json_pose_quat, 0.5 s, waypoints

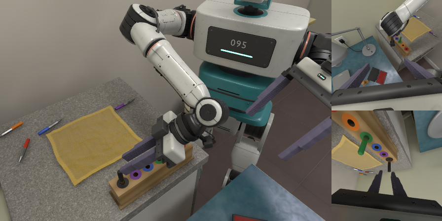R 575 -133 1014, 41 -65 -64, 87 49 7, 32. L 409 153 1124, 42 -45 -79, -74 -68 0, 128. Base. Camera 834 122 1517, -65 -35 -68, -48 88 0
{"right": {"position": [0.575, -0.133, 1.014], "rotation": [0.383, 0.470, 0.773, -0.189], "gripper": 0.032}, "left": {"position": [0.409, 0.153, 1.124], "rotation": [0.130, 0.866, -0.381, 0.297], "gripper": 0.128}, "base": [0.000, 0.000, 0.000]}

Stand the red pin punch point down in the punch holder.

{"right": {"position": [0.563, -0.251, 1.016], "rotation": [0.262, 0.676, 0.687, -0.045]}, "left": {"position": [0.409, 0.152, 1.124], "rotation": [0.129, 0.867, -0.380, 0.297]}}
